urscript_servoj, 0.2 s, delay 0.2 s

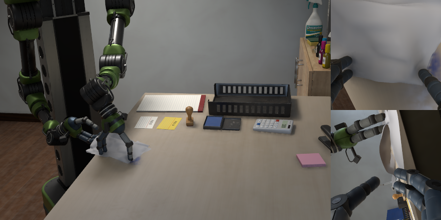R joints 1 -24 98 -19 58 -141, 479 -126 34, 87 50 0, -11 18 -98, 21, tips 0 -18 145, 12 22 147, -12 19 147. L joints -36 48 50 -35 -79 -116, 664 -133 15, -1 0 -100, 90 44 -1, 105, tips 0 61 145, 12 -60 146, -12 -60 146. Torso joints 462. Camera 1964 -700 714, -80 48 -36, 53 84 -6
servoj([0.0143, -0.4267, 1.7157, -0.3311, 1.0172, -2.4557]) # right
rq_move(212) # right
set_thumb([0.000, -0.018, 0.145]) # right
set_index([0.012, 0.022, 0.147]) # right
set_middle([-0.012, 0.019, 0.147]) # right
servoj([-0.6342, 0.8351, 0.8718, -0.6121, -1.3840, -2.0319]) # left
rq_move(44) # left
set_thumb([0.000, 0.061, 0.145]) # left
set_index([0.012, -0.060, 0.146]) # left
set_middle([-0.012, -0.060, 0.146]) # left
set_torso([0.462])

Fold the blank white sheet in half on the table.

servoj([0.0529, -0.4526, 1.7292, -0.3595, 1.0415, -2.4195]) # right
rq_move(219) # right
set_thumb([0.000, -0.018, 0.146]) # right
set_index([0.012, 0.017, 0.147]) # right
set_middle([-0.012, 0.017, 0.147]) # right
servoj([-0.6346, 0.8369, 0.8575, -0.6134, -1.3752, -2.0252]) # left
rq_move(50) # left
set_thumb([0.000, 0.061, 0.146]) # left
set_index([0.012, -0.057, 0.147]) # left
set_middle([-0.012, -0.059, 0.147]) # left
